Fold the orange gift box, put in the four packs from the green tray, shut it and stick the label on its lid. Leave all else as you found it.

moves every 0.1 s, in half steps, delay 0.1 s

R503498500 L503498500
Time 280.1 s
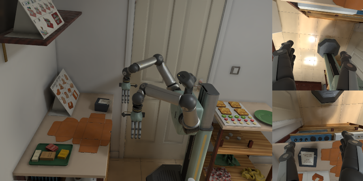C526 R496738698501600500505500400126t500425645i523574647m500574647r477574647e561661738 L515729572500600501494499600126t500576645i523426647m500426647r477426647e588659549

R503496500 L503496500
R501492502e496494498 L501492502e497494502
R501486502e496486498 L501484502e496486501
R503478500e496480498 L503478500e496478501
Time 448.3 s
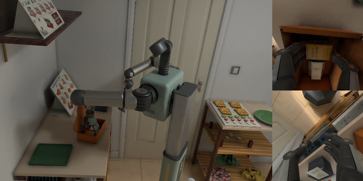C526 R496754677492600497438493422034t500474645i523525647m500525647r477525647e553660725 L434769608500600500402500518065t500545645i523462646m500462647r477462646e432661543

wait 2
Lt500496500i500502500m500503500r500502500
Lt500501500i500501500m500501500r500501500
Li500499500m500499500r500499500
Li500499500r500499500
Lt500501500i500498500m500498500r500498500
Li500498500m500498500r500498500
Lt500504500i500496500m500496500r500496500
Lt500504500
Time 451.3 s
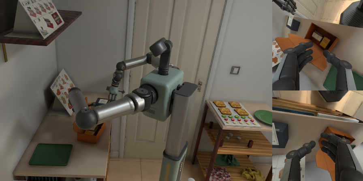C526 R461736669478593472543483411020t500482644i523519647m500519646r477519646e540652721 L429718591517577562544550426027t500524645i523479646m500479647r477479646e455655480

R415460484495424524500t500498501i500501500 L466456508510426440500t500499500i500500501m500500499r500500501
R415470487497424522500 L461464517510426440500i500499500m500499500
R414482493496426521500 L452472526509428443500r500499500
R414494495496432521500e400476415 L449478532509432446500
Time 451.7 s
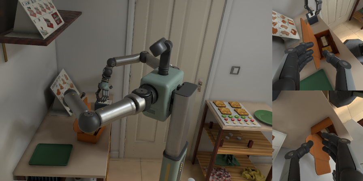C526 R442729665484589457586491450024t500478645i523520647m500520647r477520646e523648710 L420709593510565575592522468025t500523645i523480647m500480646r477479647e457656477

R426502499496442518500e408478412 L454486532508444454500
R456498501500466513500 L475492519505466474500
L496494505
L508494501
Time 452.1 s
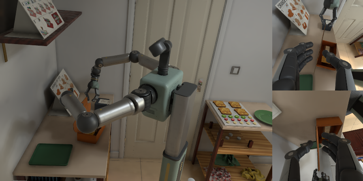C526 R428729665492587451598499482024t500478645i523520647m500520647r477520646e511645698 L411708598501560580600496501026t500523645i523479646m500479646r477479647e456657479

hold
hold
hold
R500502500 L501502502
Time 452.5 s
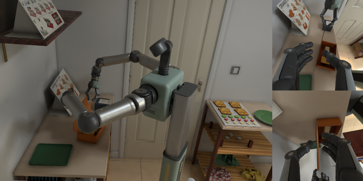C526 R429729665491587451598500481024t500478645i523520647m500520647r477520646e511645698 L412707598501560580600497501026t500523645i523479646m500479646r477479647e456657478

hold
hold
R504498502
hold
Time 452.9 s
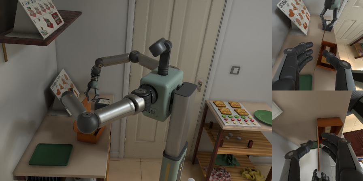C526 R429729665491587451598500481024t500478645i523520647m500520647r477520646e511645698 L411707598501560580600497501026t500523645i523479646m500479646r477479647e456657479

hold
R501512492 L505512506501500502500
R498532481 L511532517
R496546475498500501500 L514546525500500503500
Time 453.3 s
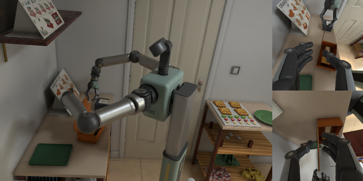C526 R429731664491587451598500481024t500478645i523520647m500520647r477520646e510647697 L412709599501560580600498501026t500523645i523479646m500479646r477479647e456658479

R495546476498502501500 L511544527e483510521
R498532484 L509532518e485502517
R501512492 L506510508e490502510
hold
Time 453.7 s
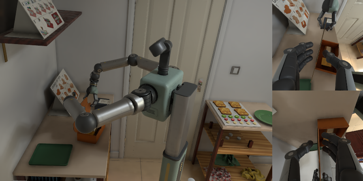C526 R427740660490586450598500481024t500478645i523520647m500520647r477520646e508652696 L413718604500560580600499501026t500523645i523479646m500479646r477479647e453659482

Rt500501500i500499500m500499500 Lm500501500r500501500
Rt500504500i500495500m500496500r500497500 Lt500496500i500504500m500504500r500504500
Rt500505500m500495500r500496500 Lm500505500r500505500
Rt500505500i500494500m500495500r500496500 Lt500496500i500504500m500505500r500505500
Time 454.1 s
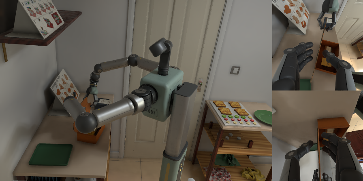C526 R427740660490586451598500481021t500480645i523518647m500518647r477519646e508652696 L413718603500560580600499501023t500522645i523480646m500481647r477481647e453659482

Rt500505500i500494500m500495500r500496500 Lt500496500i500505500m500505500r500505500
Rt500505500i500494500m500495500r500496500 Lt500496500m500505500r500505500
Rt500505500i500494500m500495500r500496500 Lt500496500i500505500m500505500r500505500
Rt500505500i500494500m500495500r500496500 Lt500496500i500505500m500505500r500505500
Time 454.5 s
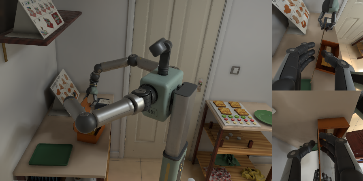C526 R427740660490586450598500481009t500485645i523511647m500512647r477514646e508652696 L413718604500560580600499501013t500517645i523485646m500487647r477487647e453659482

Rt500505500i500494499m500495500r500496500 Lt500496500i500505500m500505500r500505500
Rt500505500i500495499m500495500r500496500 Lt500496500i500505500m500505500r500505500
Rt500505500i500499499m500495500r500496500 Lt500496500i500505500m500505500r500505500
Rt500500499m500499500r500496501 Lt500496500i500505500m500505500r500505500
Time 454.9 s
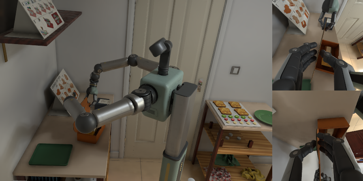C526 R427740660490586450598500481001t500490645i523507647m500508647r477510646e508652696 L413718603500560580600499501003t500513645i523491647m500492647r477491647e453659482

Rt500499499r500495500 Lt500499500i500501500m500501500r500502500
Rt500504498i500498499m500497498r500499499 Lt500491496i500503498m500504498r500506497
Rt500513495i500494498m500492497r500496497 Lt500483491i500507496m500508495r500510494
Rt500522490i500490496m500489495r500493496 Lt500478488i500510495m500511494r500513493
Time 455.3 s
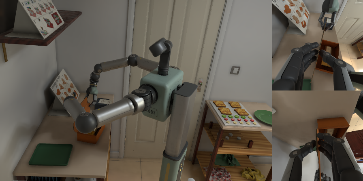C526 R427740660490586450598500481000t500489645i523507646m500507647r477508647e508652696 L413718603500560580600499501000t500512645i523494646m500494647r477493647e453659482

Rt500524487i500487494m500487494r500490495 Lt500480489i500508496
Rm500486494 Lm500511495r500513495
Rt500522488r500490495
Lr500513494
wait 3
R506496501
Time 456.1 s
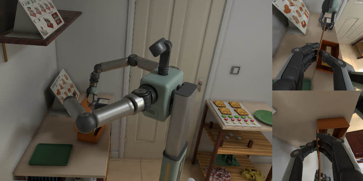C526 R427740660490586451598500481000t500492645i523507646m500507647r477507646e508652696 L413718604500560580600499501000t500510644i523496645m500495646r477494647e453660482

R507494502 L504494499
hold
hold
hold
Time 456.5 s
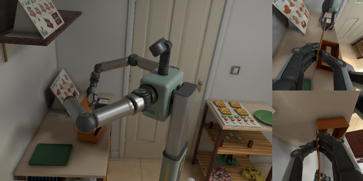C526 R427739660490586451598500481000t500492645i523507646m500507647r477507646e509651696 L414717604500560580600499501000t500510644i523496645m500495646r477494647e454659482

L514498499505504526500
L526500495509506551500
L532502493510508563500
R506496501 L531504494512510562500i500511495r500511495
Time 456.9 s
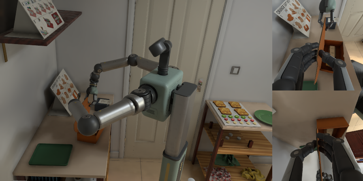C526 R427739660490586451598500481000t500492645i523506646m500507647r477508646e509652696 L417718603486554583596528497000t500510644i523493645m500495646r477496646e459660476

L529510495512510562500t500481490r500509496
L526514498512510562500i500514494r500507497
L523518497512512562500
L520524497513514563500i500517492r500504498
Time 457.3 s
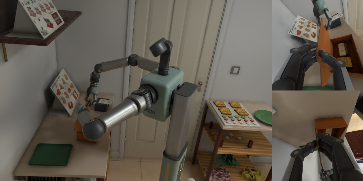C526 R428740660490586451598500481000t500492645i523506646m500507647r477509646e509652696 L421719602473540588577564495000t500510644i523490647m500495646r477498645e463662472

L516528495511514564500
L513530498510512563500i500519491
L509532498510510563500e478538527
L507534500510510563500
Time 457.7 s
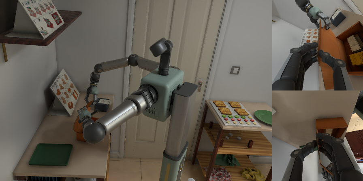C526 R428739660490586451598500480000t500492645i523506646m500507647r477508646e509652696 L425724601468516593534594496000t500509643i523492646m500494646r477497645e463669474

L506532501511508564500
L506532501511506564500
L504532502511502564500
L500532503513500563500
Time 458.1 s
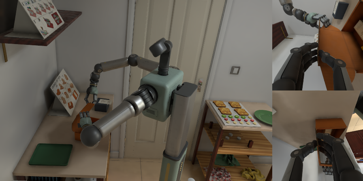C526 R427739660490586451598500480000t500492645i523506646m500507647r477508646e509652696 L425729601470497595494600501000t500509644i523492646m500494646r477496646e459676479

L495530504513500563500
L491528504511500564500e484566562
L489528506511498564500
L489524506509498558500
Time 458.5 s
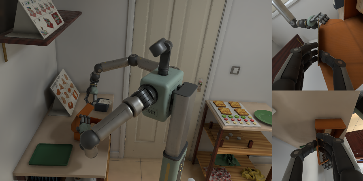C526 R427739660490586451598500480000t500492645i523506646m500507647r477508646e509652696 L423735601478473594444582510000t500510644i523493646m500494646r477496646e456694493

L494514505506500538500
hold
Rt500521489i500487494r500488495
L504498502498500497500
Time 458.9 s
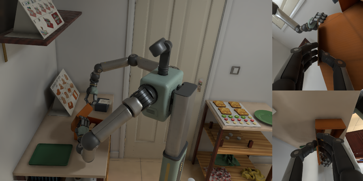C526 R427739660490586451598500480000t500492645i523506646m500507647r477508646e509652696 L422737602483467593432572513000t500510644i523493646m500495646r477496646e456699498

L510488500494500472500e507476467
L517476499489502446500
L520470500486502432500
L517468499485502431500
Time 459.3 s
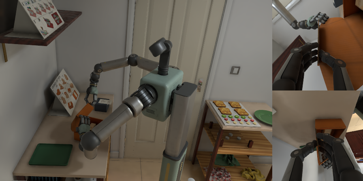C526 R427739660490586451598500481000t500492645i523506646m500507647r477508646e509652696 L424734601473480594460591508000t500510644i523494646m500495646r477495646e458689487

L514468502485502431500
L510466503485500431500
L505466504486498432500
L504468502487498437500
